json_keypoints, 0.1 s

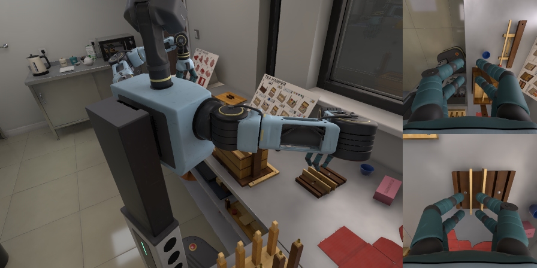R 483 -358 111, 0 0 -100, 95 -32 0, 20, tips 18 -18 131, 19 18 131, -19 18 131, -19 -18 131. L 411 298 343, 0 0 -100, 94 -34 0, 20, tips 19 18 131, 19 -18 131, -19 -18 131, -19 18 131. Base. Camera -314 -538 753, 58 61 -54, 69 -72 -9
{"right": {"points": [483.1, -357.7, 231.0, 463.8, -351.3, 111.1, 501.5, -364.2, 110.9], "thumb": [18.4, -17.8, 131.0], "index": [18.6, 18.2, 131.0], "middle": [-18.6, 18.1, 130.9], "ring": [-18.6, -17.9, 130.8]}, "left": {"points": [410.6, 297.8, 462.9, 429.7, 290.9, 343.0, 392.0, 304.6, 342.9], "thumb": [18.7, 18.0, 130.9], "index": [18.6, -18.2, 130.9], "middle": [-18.6, -18.2, 130.7], "ring": [-18.6, 17.8, 131.1]}, "base": [0.0, 0.0, 0.000]}

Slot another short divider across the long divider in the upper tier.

{"right": {"points": [481.5, -362.8, 190.2, 462.6, -357.1, 70.1, 500.5, -370.0, 70.2], "index": [18.6, 19.2, 131.0], "middle": [-18.6, 18.2, 130.9]}, "left": {"points": [411.2, 298.2, 462.8, 430.1, 291.2, 342.9, 392.6, 304.8, 342.8], "index": [18.6, -18.4, 131.3], "middle": [-18.6, -18.2, 130.8], "ring": [-18.6, 18.4, 131.2]}, "base": [0.0, -0.1, 0.000]}
